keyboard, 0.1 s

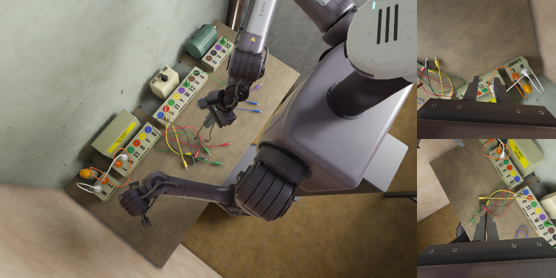R 34 790 262, -36 91 -22, -47 2 88, 3. L -214 908 38, -18 97 19, -94 -12 -31, 30. Base. Camera 1939, 4 97 25, 100 -5 0

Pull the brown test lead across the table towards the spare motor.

R> d6 f9 w9 k1 e1 l2 x3
